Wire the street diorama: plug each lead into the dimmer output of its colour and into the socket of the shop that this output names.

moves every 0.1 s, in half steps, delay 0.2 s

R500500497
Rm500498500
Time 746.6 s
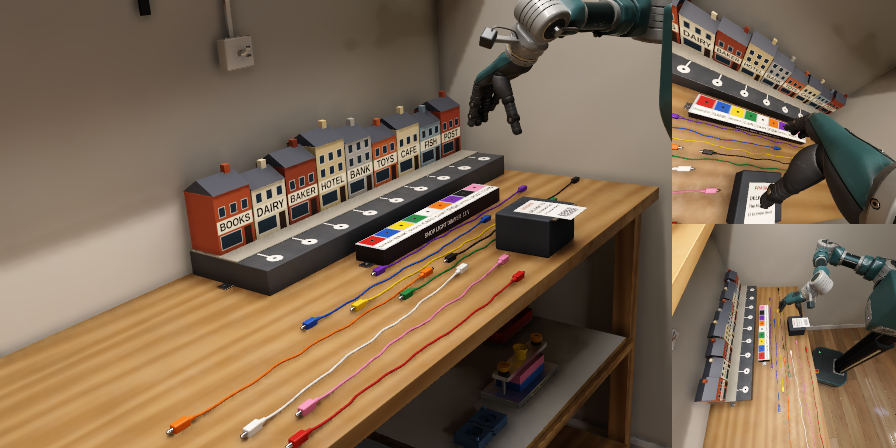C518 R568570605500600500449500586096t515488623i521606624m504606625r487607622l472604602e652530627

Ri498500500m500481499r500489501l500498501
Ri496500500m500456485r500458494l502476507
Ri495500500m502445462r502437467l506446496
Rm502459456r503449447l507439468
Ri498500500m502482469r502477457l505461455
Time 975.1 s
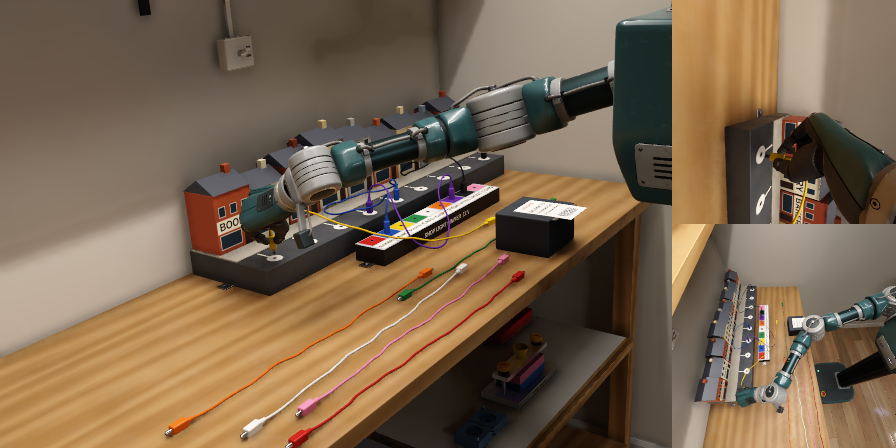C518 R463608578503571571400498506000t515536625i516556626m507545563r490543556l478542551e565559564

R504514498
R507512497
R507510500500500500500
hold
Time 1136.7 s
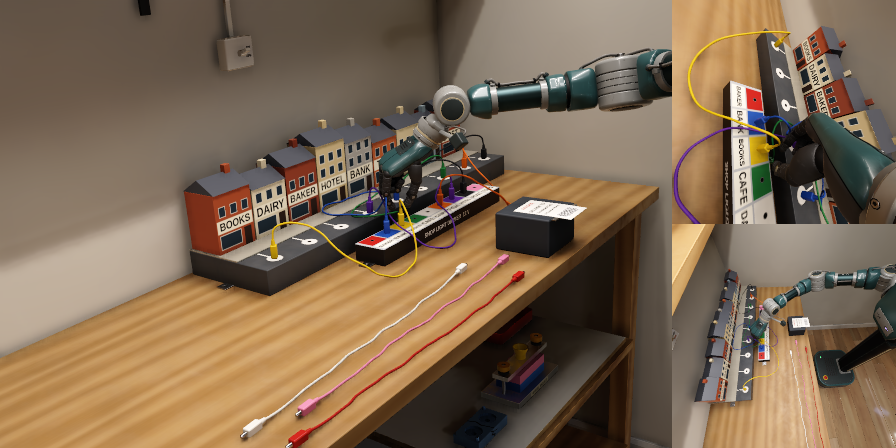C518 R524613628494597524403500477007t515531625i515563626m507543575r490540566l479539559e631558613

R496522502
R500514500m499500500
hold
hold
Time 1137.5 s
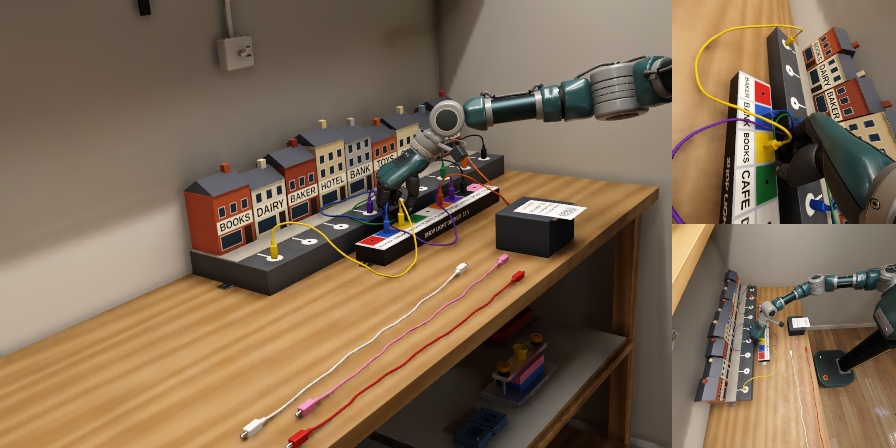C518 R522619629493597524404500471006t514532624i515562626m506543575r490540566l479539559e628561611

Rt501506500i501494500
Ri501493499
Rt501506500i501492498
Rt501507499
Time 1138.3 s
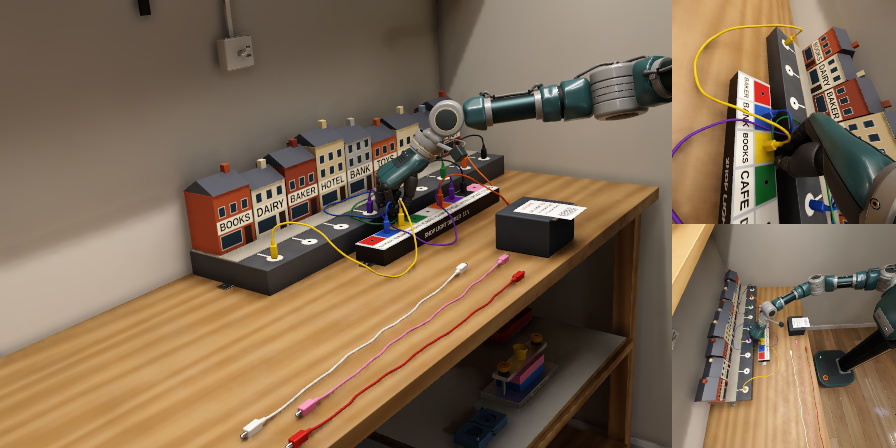C518 R522618629493597524404500471000t514540625i517552626m506543575r490540566l479539559e628561610

Rt502512495i502488495m501500497r500500497l500500497
Rt502513495i502485495m501500497
Rt502513495m500500497r500500497l501500497
Rm500500497r500500497l501501498
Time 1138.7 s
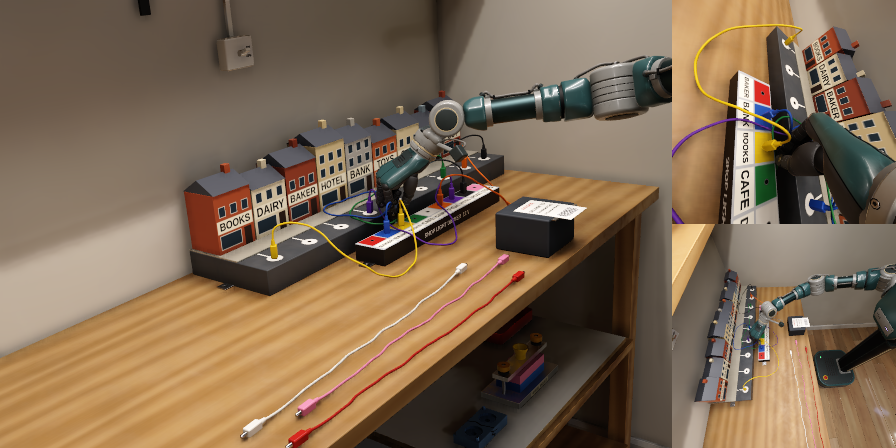C518 R522619629493597524404500471000t514542625i517552626m506543573r490540565l479539558e628561610

Rm500500497r500500497l501501498
R501500498m500500497r500500497l500500498
R500492503m500500497r500500497l500500498
R500480507m500500497l500500498
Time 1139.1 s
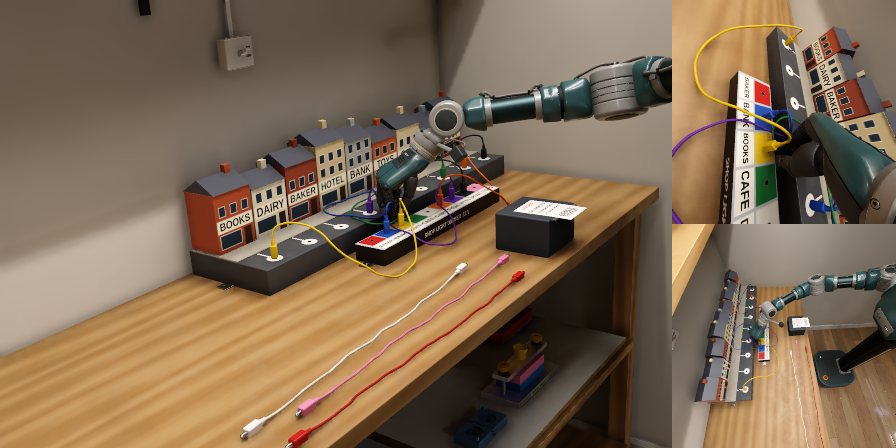C518 R522619629493597524404500471000t514542624i517551626m506544569r490540561l479540555e628561610

R500472510m500500497r500501498l500501498
R504466508m500500497r499501498
R508462506m500501498l500501499e506478512
R510460503r499501499l500501499
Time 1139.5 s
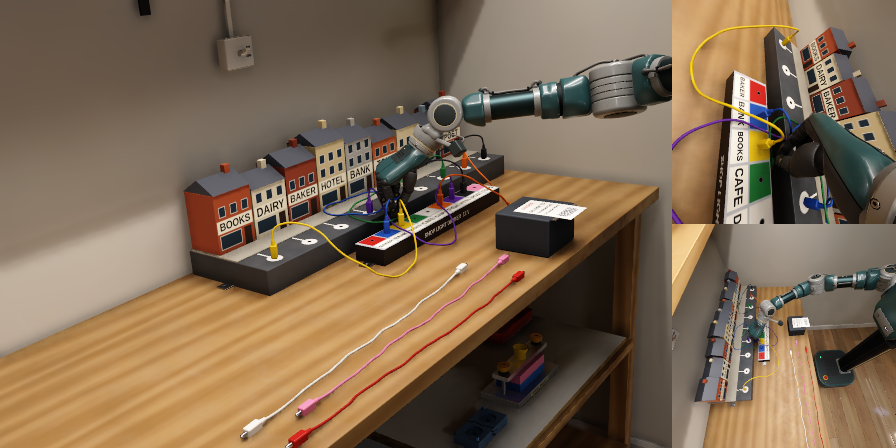C518 R522616631493597524404500471000t513542624i517551626m506544565r491540558l479540552e628559611

R510464503m500501499
R510468500r500502499
R507480500t502508498i501493498m500501499
Rt502504499i501497499m500500502r500501501l500499501
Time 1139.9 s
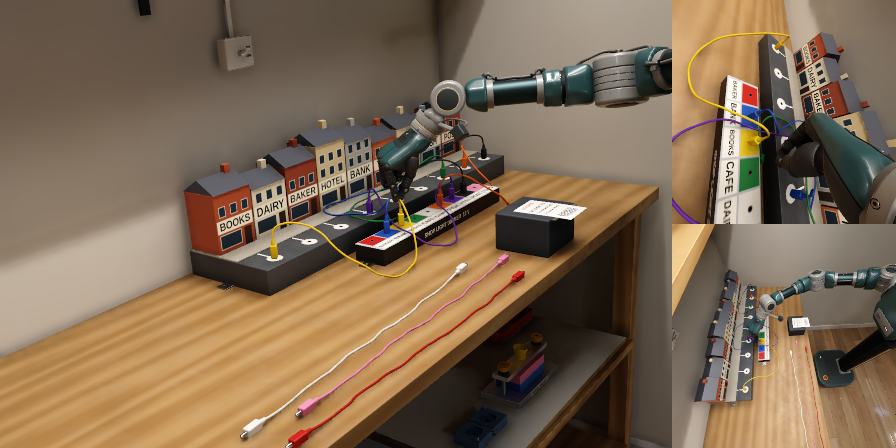C518 R524608632493597524404500471000t513542624i517551626m506545563r490541557l478542551e630555614

Rt502504498m500499504r500499503l501499503
Rt501504498m500499505r500499504l501499504
R501498496m500499504r500499503l501499503
hold
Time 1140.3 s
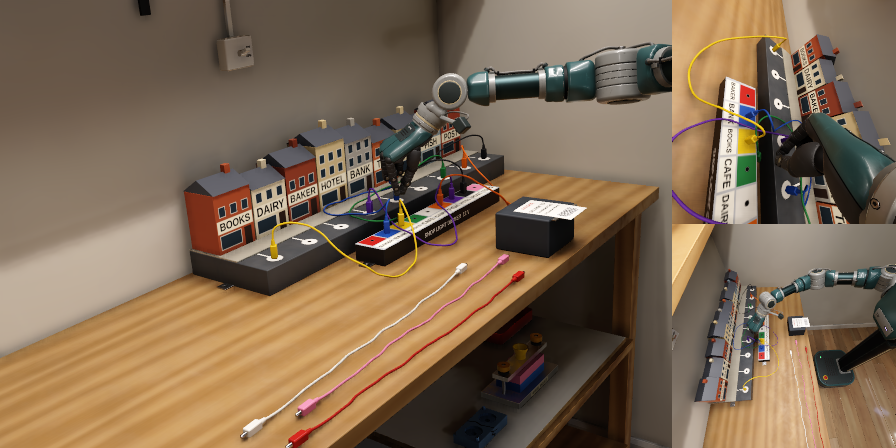C518 R525606633493597524404500471000t514541625i517552626m506545565r490542558l478541552e631554614

hold
hold
R500500497493504500500t501503499i500497499
R498502499486510499500t501498499i500503500m500500502r500500502l500500502
R498504499476516500500t501492500i499509501m500500505l500499503
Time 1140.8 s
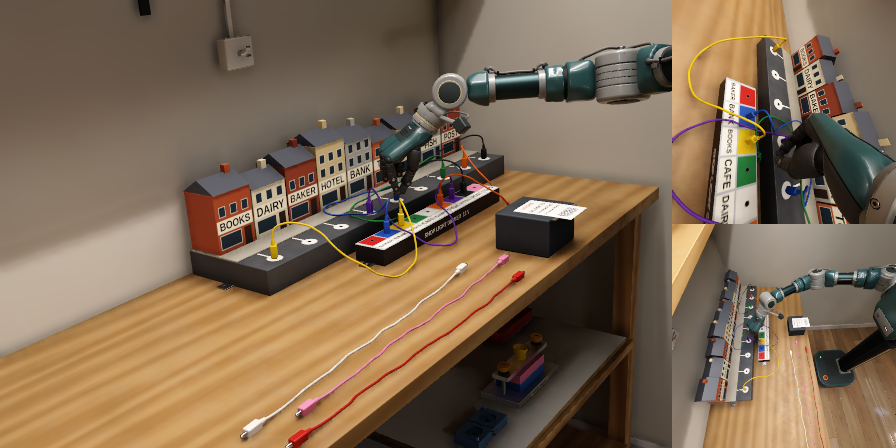C518 R525606633493597524404500471000t514541624i517552626m506544568r490541561l479540555e631554614

R497504500471522499500t501490500i499511500m500500505r500500502l500498503
R499506502470524498500t500492500r500500502l500499502
R499506502470522498500r500500502l500500502
R498506499468522499500t500499500i499501500r500500502
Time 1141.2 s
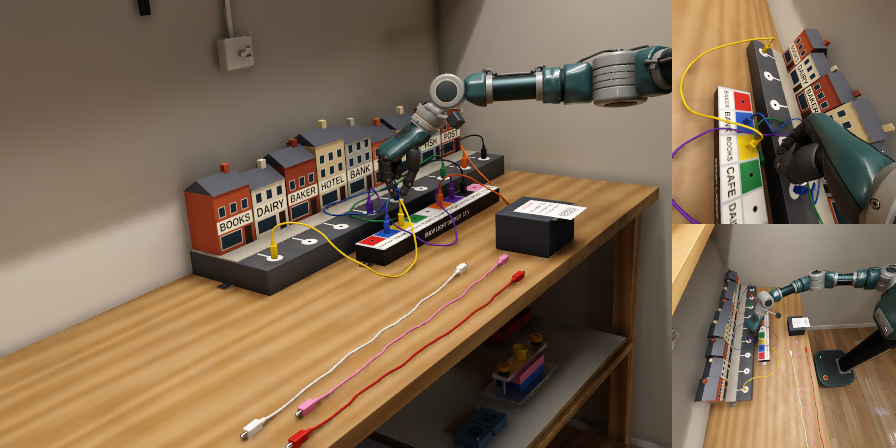C518 R524607633495599509402497482002t515535624i516559626m506543573r490541563l478539558e629556613

R498506499468524499500
R500508500467522498500t500501500r500499501
R499506502468522499500r500499501
R500506500468522499500t500501500
